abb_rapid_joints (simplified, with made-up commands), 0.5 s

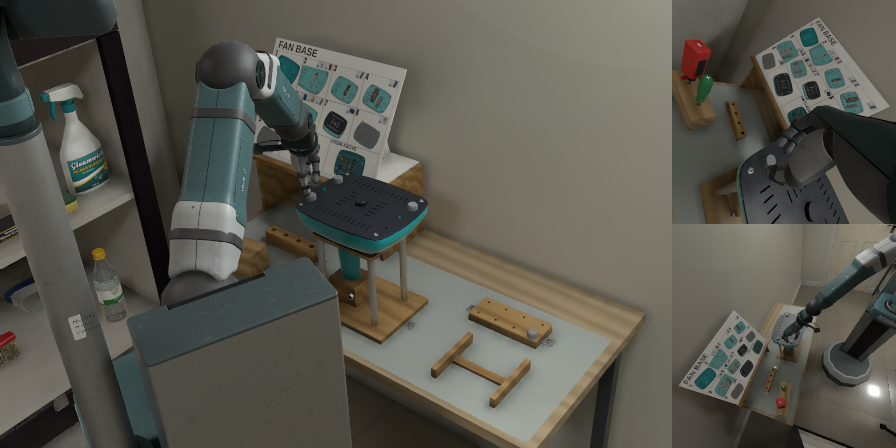R joints 38 38 95 10 -4, 570 -385 319, -2 -4 -100, 82 -58 1, 31, tips 15 24 124, 21 70 125, 4 70 125. Torso joints 716. Base. Camera -843 193 1194, 77 -34 -54, -45 -89 -7
MoveAbsJ [38.2,38.5,94.6,9.5,-3.7], v10, fine, tool0;
g_MoveTo 31.1;
Set_thumb [14.9,23.8,124.2];
Set_index [21.5,69.8,125.0];
Set_middle [4.4,70.0,124.8];
Set_torso [715.7];
Set_base [0.0,0.0,0.0];

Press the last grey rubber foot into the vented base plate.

MoveAbsJ [39.6,37.1,95.2,10.3,-3.6], v30, fine, tool0;
g_MoveTo 39.0;
Set_thumb [15.1,19.7,124.2];
Set_index [21.4,73.8,125.0];
Set_middle [4.4,74.0,124.8];
Set_base [-0.2,0.0,0.0];
